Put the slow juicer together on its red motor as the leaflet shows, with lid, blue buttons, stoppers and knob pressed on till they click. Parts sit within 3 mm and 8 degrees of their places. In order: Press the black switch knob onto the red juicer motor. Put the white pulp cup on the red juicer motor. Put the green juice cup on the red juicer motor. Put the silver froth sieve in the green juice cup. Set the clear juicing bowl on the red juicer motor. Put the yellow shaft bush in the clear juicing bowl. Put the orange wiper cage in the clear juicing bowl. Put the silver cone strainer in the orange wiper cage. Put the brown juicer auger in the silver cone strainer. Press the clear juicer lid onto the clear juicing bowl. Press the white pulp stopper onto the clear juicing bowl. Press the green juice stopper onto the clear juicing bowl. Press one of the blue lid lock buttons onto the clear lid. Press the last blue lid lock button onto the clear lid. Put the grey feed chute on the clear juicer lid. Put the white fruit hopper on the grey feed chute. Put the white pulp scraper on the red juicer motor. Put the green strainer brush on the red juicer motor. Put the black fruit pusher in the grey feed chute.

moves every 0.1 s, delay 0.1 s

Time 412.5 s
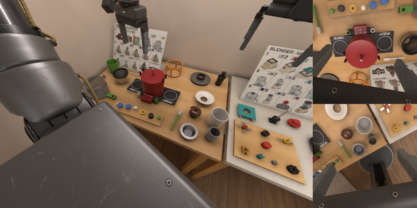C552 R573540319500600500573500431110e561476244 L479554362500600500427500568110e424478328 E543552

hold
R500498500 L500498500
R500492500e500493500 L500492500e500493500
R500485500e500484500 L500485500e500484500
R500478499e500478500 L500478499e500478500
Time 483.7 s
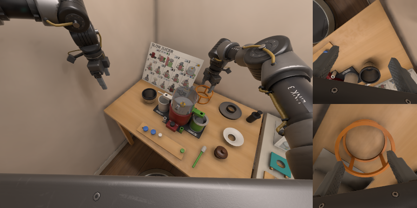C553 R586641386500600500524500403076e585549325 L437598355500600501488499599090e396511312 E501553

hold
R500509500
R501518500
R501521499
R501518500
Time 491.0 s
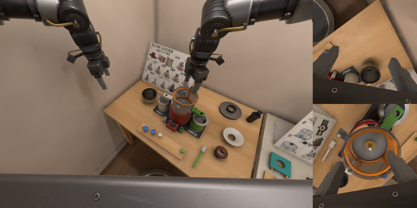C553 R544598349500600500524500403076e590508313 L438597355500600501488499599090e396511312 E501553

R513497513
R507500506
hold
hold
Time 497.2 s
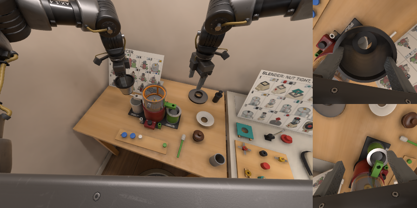C553 R547597353500600500524500403076e591508313 L461599361500600501480499598074e418511320 E501553

L543468485e533475492
L549478483
L552491482e539491497
L552503483e540495498
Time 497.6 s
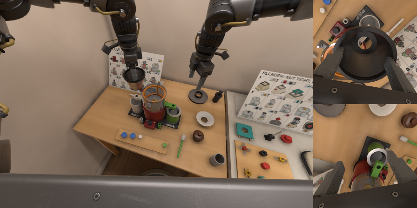C553 R547597353500600500524500403076e591508313 L479587355500600500480499598074e433504317 E501553

L545521485e535507503
L534534489
L519541493
L507540498
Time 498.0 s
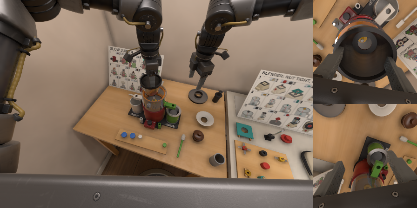C553 R547597353500600500524500403076e590508313 L496597349499600500480499598074e444510320 E501553

L501532499
L500522499
L500510499
hold
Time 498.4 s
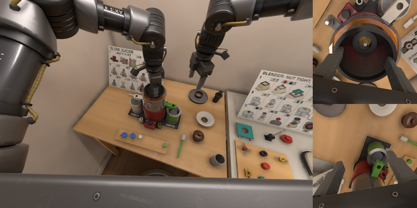C553 R547597353500600500524500403076e591507312 L497609349500600500480500598074e445516323 E501553

hold
hold
hold
hold
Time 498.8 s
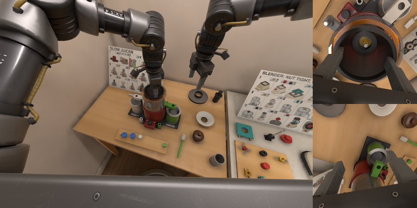C553 R547597353500600500524500403076e591508313 L497609349500600500480500598074e445516323 E501553

hold
L501498500
hold
L500499500
hold
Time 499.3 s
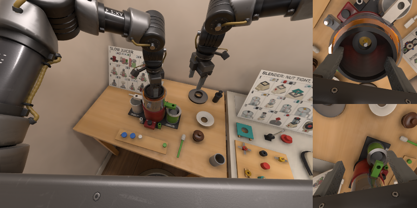C553 R547597353500600500524500403076e591508313 L497609349500600500480500598074e445516323 E501553

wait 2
L500502500
L500504501
L500505501
L500504501
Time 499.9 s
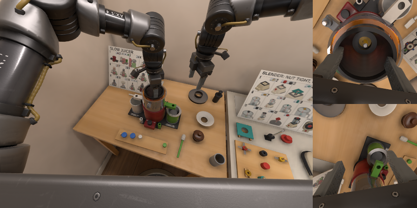C553 R547597353500600500524500403076e591508313 L497610349500600500480500598074e445517323 E501553

L500504500
L500505499
L499505499
L499505499
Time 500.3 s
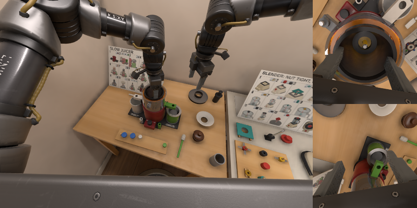C553 R547597353500600500524500403076e591508313 L497612349500600500480500598074e445519324 E501553

L500504500
L500504500
L500504500
hold
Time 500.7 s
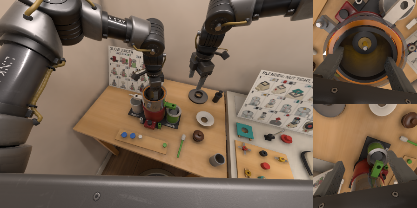C553 R547597353500600500524500403076e591508313 L497614349500600500480500598074e445520324 E501553

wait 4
L500501500
hold
hold
L500501500500500500490
L500501500500500500490
L500501500500500500490
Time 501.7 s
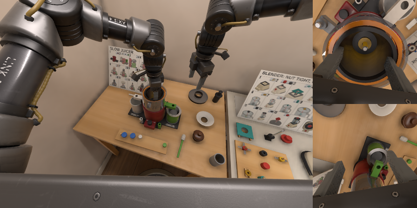C553 R547597353500600500524500403076e591508313 L497614349500600501480499598073e445520324 E501553

L500501500500500500494
hold
hold
hold
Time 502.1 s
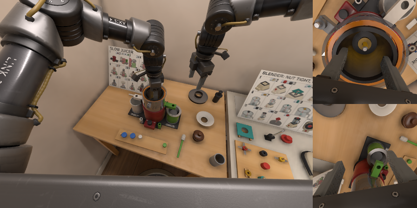C553 R547597353500600500524500403076e591508313 L497615349500600501480499598060e445520324 E501553

hold
R503512488500500500464 L498483497500502500500
R507524475500501500500 L495467491500503500500
R510533465 L490461480500507500500
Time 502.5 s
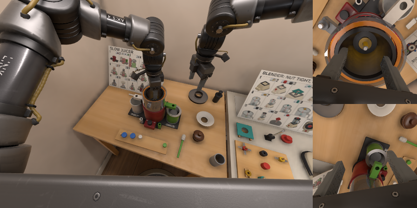C553 R549602348500600500523500403072e594510312 L496608348500600501482499598060e443516322 E501553

R511535461 L486467467500511500500
R511538459500501500500 L480477458500515500500
R510539460 L477488455499516500500
R510539460500501500500 L477505456499516500500
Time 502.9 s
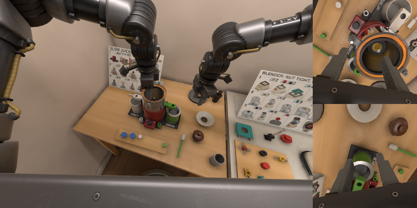C553 R553618332500600500522500402040e603519313 L489598333500600501501499600060e432507319 E501553

R510539460e512524503 L479520459499515500500e482504501
R511537461500501500500e510524503 L482532463499513501500
R511536463e508526504 L484539467499512501500
R509531467499501500500e506526504 L486544471499510500500
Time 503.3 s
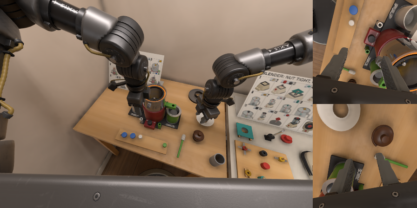C553 R557633316500600501521501402040e607529314 L481610317500600501520499598060e427511321 E501553

R507525474 L488546475499509500500
R504517482500501500500 L490548481500507500500
R503512488e506516500 L492549485500505500500
R502505494 L495544490500503500500
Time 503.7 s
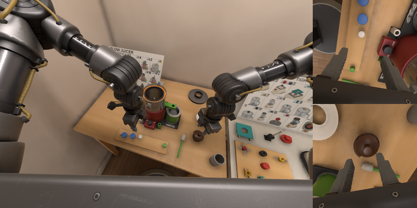C553 R559641308500600500520500402040e609538315 L477630309500600500530500595060e429527327 E501553

R501502498 L497537494500502500500
L499528498
L500519500
L500510500
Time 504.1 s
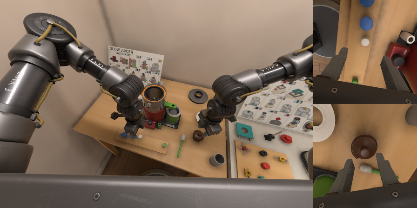C553 R560642307500600500520500402040e610538315 L476642307500600500532500595060e430539329 E501553

hold
hold
hold
hold
hold
